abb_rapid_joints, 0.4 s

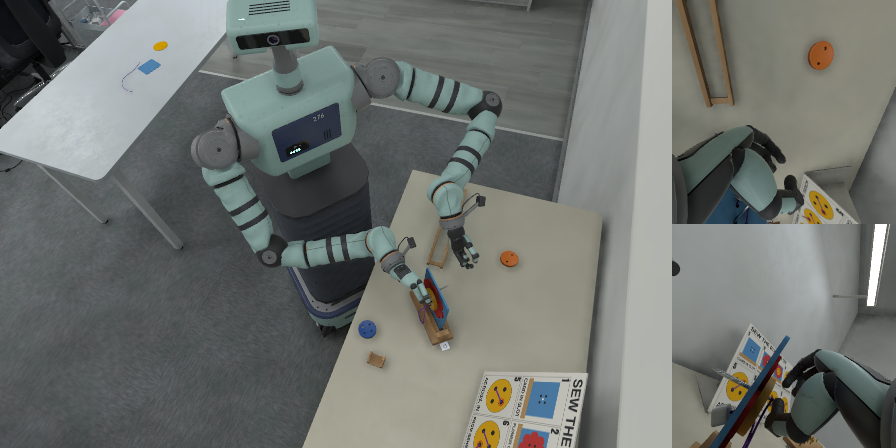R joints 46 7 -58 81 -25 -79 116, 574 67 141, 77 13 -62, 64 -11 76, 8, tips 14 25 90, 15 55 92, 6 36 62. L joints 47 63 -59 116 41 -67 -85, 550 228 143, 99 -7 -9, 10 11 99, 10, tips 14 -23 91, 15 -56 92, 5 -36 62. Torso joints 279. Base. Camera 878 -208 1149, -52 15 -84, 45 89 -12
T_ROB_R: MoveAbsJ [46.5,6.8,-58.4,81.5,-24.9,-78.9,116.2], vmax, fine, tool0;
T_ROB_R: g_MoveTo 8.4;
T_ROB_R: Set_thumb [14.4,24.5,90.4];
T_ROB_R: Set_index [14.6,54.7,91.9];
T_ROB_R: Set_middle [5.5,36.4,61.9];
T_ROB_L: MoveAbsJ [47.4,63.0,-59.3,116.2,41.4,-66.5,-84.8], vmax, fine, tool0;
T_ROB_L: g_MoveTo 10.1;
T_ROB_L: Set_thumb [14.3,-23.4,90.8];
T_ROB_L: Set_index [14.6,-55.7,92.0];
T_ROB_L: Set_middle [4.8,-36.4,62.0];
Set_torso [279.2];
Set_base [0.0,0.0,0.0];

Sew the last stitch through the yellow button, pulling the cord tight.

T_ROB_R: g_MoveTo 8.7;
T_ROB_R: Set_thumb [14.7,23.9,90.3];
T_ROB_R: Set_index [15.3,54.9,91.9];
T_ROB_R: Set_middle [5.5,36.6,61.4];
T_ROB_L: MoveAbsJ [48.0,64.2,-62.1,116.2,39.0,-63.9,-92.2], vmax, fine, tool0;
T_ROB_L: Set_thumb [14.5,-23.7,90.8];
T_ROB_L: Set_index [14.6,-55.1,92.1];
T_ROB_L: Set_middle [4.8,-36.5,61.5];
